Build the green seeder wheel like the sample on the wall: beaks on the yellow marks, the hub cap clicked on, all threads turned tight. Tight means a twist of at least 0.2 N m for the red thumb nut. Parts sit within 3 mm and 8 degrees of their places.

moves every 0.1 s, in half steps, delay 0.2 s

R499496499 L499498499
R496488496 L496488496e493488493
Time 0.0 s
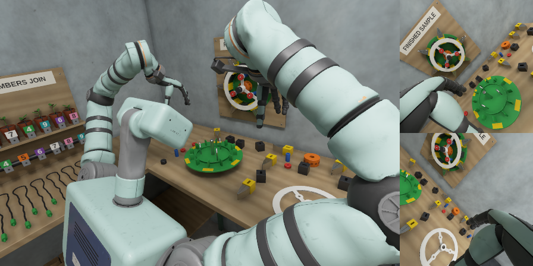C524 R532542365500600500569500573081t513490603i518589604m503590605e543540293 L471548425500600500431500427081t513510603i518411604m503410605e397537443

R493470493501500499500e494476494 L493470493501500499500e478462479
R491454492e491458492 L491454492e472444474
R493452493e491452492 L493452493e480442478
R499464499e497458494 L497464500e487450488
R506482508e503474500 L506482508e494468494
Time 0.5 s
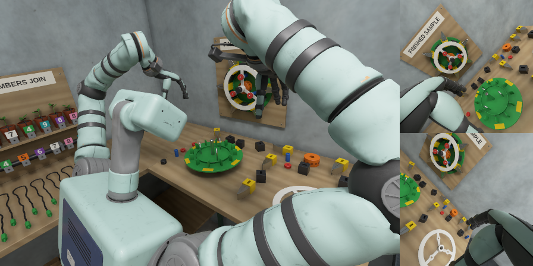C524 R531534363500600501569499573081t513490603i518589604m503590605e541535291 L470540424501600501431501427081t513510603i518411604m503410605e393529438

R509500511499500501500 L507498510499500501500
L506504506
hold
hold
hold
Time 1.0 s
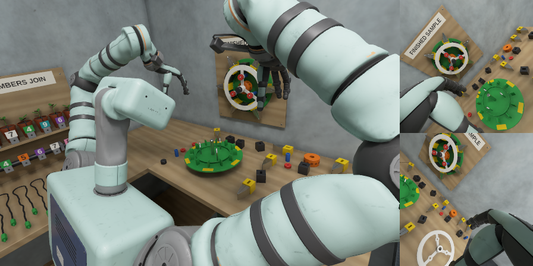C524 R532532365500600500569501573081t513490603i518589604m503590605e541529291 L472538426500600500431499427081t513510603i518411604m503410605e392522436

B503500500
B513502501
B526504502
B536506503
B538506503
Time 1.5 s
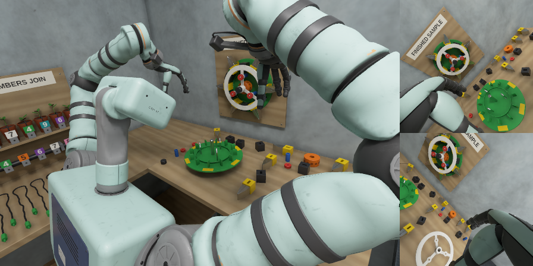C524 R533531366500600501568499573081t513490603i518589604m503590605e542529293 L472537427500600501432501427081t513510603i518411604m503410605e393522438

L499498504 B530505502
B515502501
hold
hold
hold
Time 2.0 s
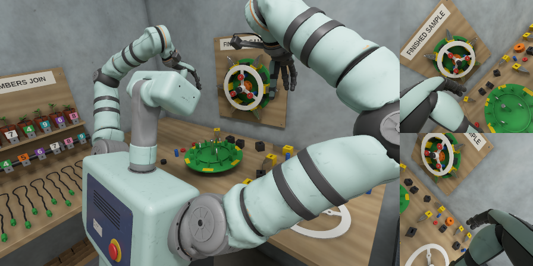C524 R543532383499600499568501573081t513490603i518589604m503590605e551529307 L482539443500600499432499427081t513510603i518411604m503410605e401522451

hold
hold
hold
hold
hold
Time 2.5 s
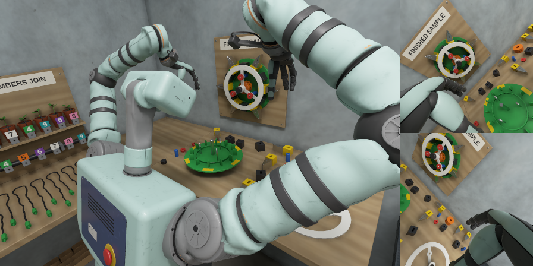C524 R543532382500600500568501573081t513490603i518589604m503590605e551529307 L481538442500600500432499427081t513510603i518411604m503410605e401522451

hold
hold
R500500503
R497500503501498504500
R492504503503496508500
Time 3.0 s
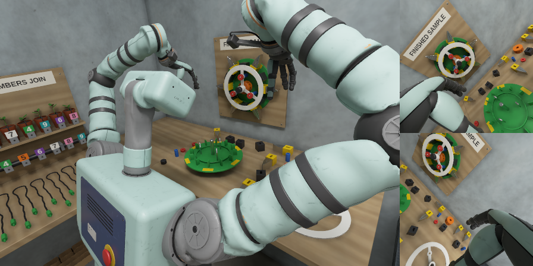C524 R542532381500600500568500573081t513490603i518589604m503590605e551529307 L480538441500600500432500427081t513510603i518411604m503410605e401522451

R489508506506494514500
R485510510507492521500
R482512513509492528500
R476512513510492535500e515524496
R469510515515492542500e517528491
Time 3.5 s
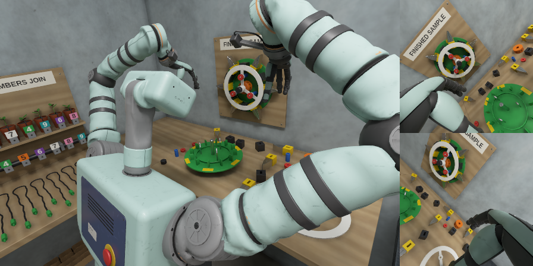C524 R539534383486599504564506577081t513490603i518589604m503590605e554532307 L480538441500600500432500427081t513510603i518411604m503410605e401522451

R463504512518492551500
R459496508518492559500
R456484505518496568500
R456468502518500576500
R460452498517502586500
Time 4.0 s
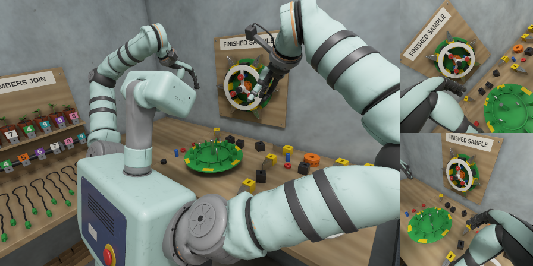C524 R528535387442580515551521583081t513490603i518589604m503590605e558540304 L480538441500600500432500427081t513510603i518411604m503410605e401522451

R469436492516504596500e512544473
R484420488511508603500e509544470
R505406483507510610500e505540469
R527398481500512617500e498534465
R549400481495512623500e492528462
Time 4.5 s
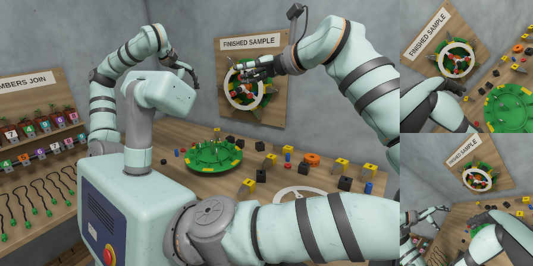C524 R520514385404494527521547586081t513490603i518589604m503590605e561553295 L480538441500600500432500427081t513510603i518411604m503410605e401522451

R573408482492510626500e490522462
R595420486488508630500e484514459
R607442493485508633500e483506466
R612466497482504633500e484504473
R605486501484496632500e488500483
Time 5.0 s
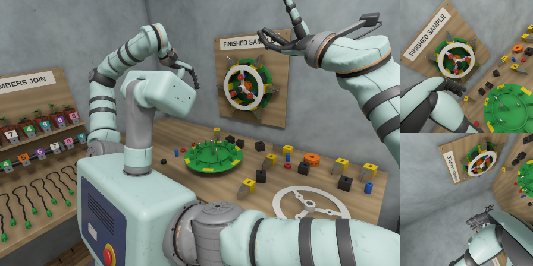C524 R541490382461417539471551581081t513490603i518589604m503590605e558557287 L480538441500600500432500427081t513510603i518411604m503410605e401522451

R591504504485490630500e496502493
R576526505483486629500e500508497
R562550508482486628500e504510501
R550578512479486625500e504510501
R541598509475490623500
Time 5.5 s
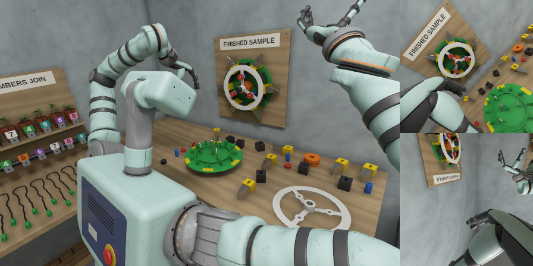C524 R572495384565449557430490571081t513490603i518589604m503590605e555557282 L480538441500600500432500427081t513510603i518411604m503410605e401522451

R530620507469494621500e497504494
R513630501465498616500e496500493
R493626493462500608500e493496493
R476616485463502598500e491492494
R464608479462504588500
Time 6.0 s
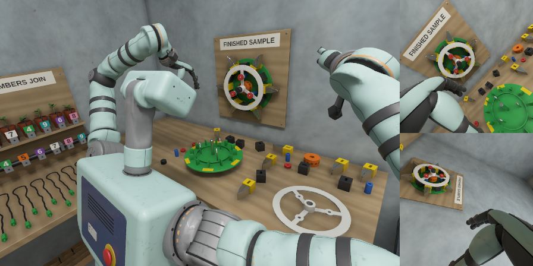C524 R580527386568540561461449576081t513490603i518589604m503590605e556560281 L481538441500600500432500427081t513510603i518411604m503410605e401522451

R461602477457506578500
R467600476456508566500
R477598478454510550500
R484592479457512536500
R490580479464512526500
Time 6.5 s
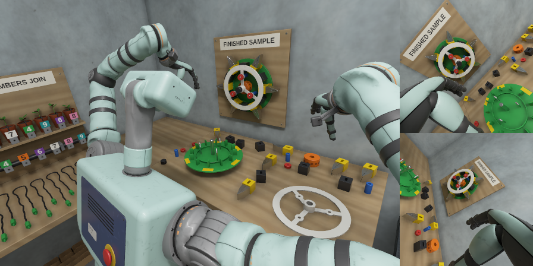C524 R570559380519593531501468595081t513490603i518589604m503590605e555559280 L480538441500600500432500427081t513510603i518411604m503410605e401522451

R494564480471508519500
R496546485476506513500e496480507
R496526490485504507500
R497510494
R497500497
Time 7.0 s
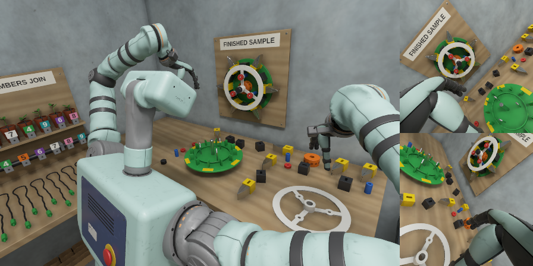C524 R568579374500600501514499599081t513490603i518589604m503590605e553554281 L481538441500600500432500427081t513510603i518411604m503410605e401522451

hold
hold
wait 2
R496494499
R494492497
hold
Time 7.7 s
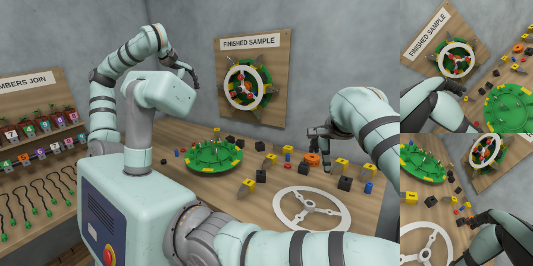C524 R568579374500600500513500599081t513490603i518589604m503590605e553555281 L480538441500600500432500427081t513510603i518411604m503410605e401522451

hold
hold
hold
hold
Li501500500m501500500
Li502500500
Lm502500500
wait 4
L507508498500506500500t500496501i500507501m500504500e516510512
L520520500500514503500t500491501i500513501m500510500e529520525
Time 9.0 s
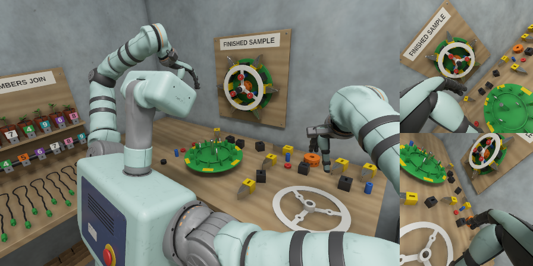C524 R568579374500600500513500599081t513490603i518589604m503590605e553555281 L480538441500600500432500427081t513510603i520411604m506410605e401522451

L535534501500522506500t500488501i500514501m500512500
L550546501500530506500t500487500i500511500m500512500
L557552499503534506500t500490500i500504500m500510500
L557554499503536506500t500496500i500503500m500505500
L557554499503536506500t500496500
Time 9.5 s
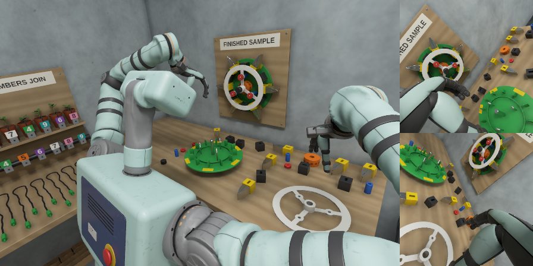C524 R568579374500600500514500599081t513490603i518589604m503590605e553554281 L490547441496600501419497441057t513496605i520428606m506425605e408526456

L557554499503536506500t501484499i500508500m500506499
L557556499503536506500t500497500i500501500m500502500
L557556499503534506500t500502500
L557554499504534504500t499507500
L557554499504536504500
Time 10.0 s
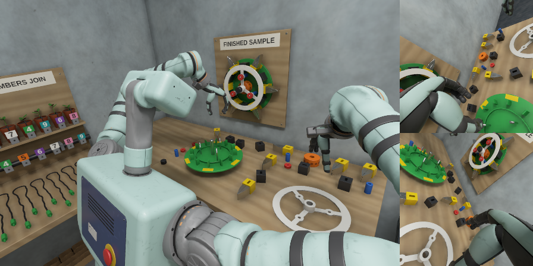C524 R568579374500600500513500599081t513490603i518589604m503590605e553555281 L507563441490599507404492472042t513486605i520432606m505431605e423536463

L557556499504536504500
L557556499506536503500
L555554498507536501500
L555554498507536501500
L555554498506534503500
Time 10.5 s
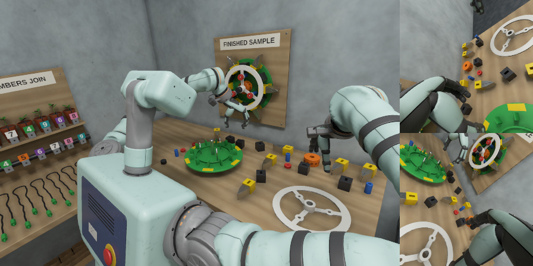C524 R568579374500600500513500599081t513490603i518589604m503590605e553555281 L524579441489598515401488505049t512492604i520430606m506430605e438549465

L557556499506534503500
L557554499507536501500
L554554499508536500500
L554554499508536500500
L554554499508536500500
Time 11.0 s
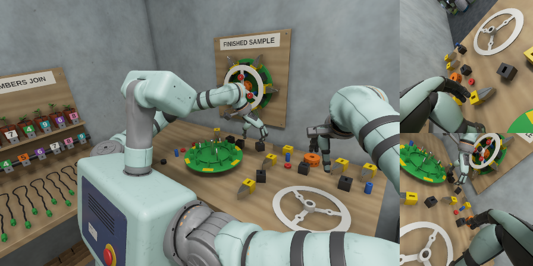C524 R568579374500600500513500599081t513490603i518589604m503590605e553555281 L540595441492597524409483537049t512492604i520430606m506430605e453563462

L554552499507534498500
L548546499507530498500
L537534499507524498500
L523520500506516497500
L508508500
